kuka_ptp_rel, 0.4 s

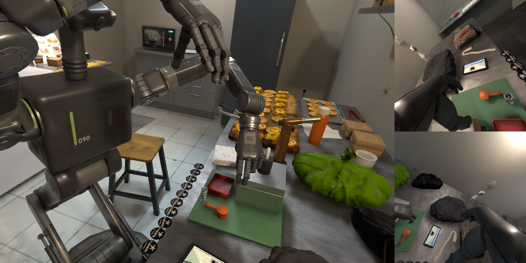R joints 139 5 -78 70 -87 104 -114, 434 46 502, 0 0 -100, 100 0 0, 96, tips 15 -12 123, 21 106 124, 4 106 125, -13 107 122, -28 104 102. L joints -45 122 44 106 123 -40 -27, 478 238 161, 0 -1 -100, -57 82 -1, 60, tips 15 -9 124, 24 -84 125, 7 -84 125, -10 -40 66, -21 -39 59. Torso joints 246. Base. Camera 716 -326 606, -53 71 -46, 78 62 7

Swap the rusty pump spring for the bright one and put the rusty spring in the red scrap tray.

L: PTP_REL {A1 -0.21, A2 -1.73, A3 6.89, A4 -16.45, A5 10.95, A6 -19.95, A7 -20.36}
